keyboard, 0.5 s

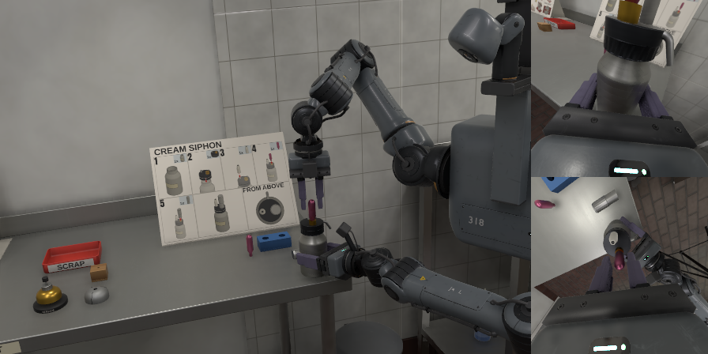R 76 462 1198, 1 100 1, 100 -1 -4, 29. L 72 605 1216, -67 14 73, 73 0 68, 70. Base. Camera 1504, -2 31 95, 100 8 0

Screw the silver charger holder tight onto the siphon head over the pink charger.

R> a16 r28 s1 q1 z8 L> x10
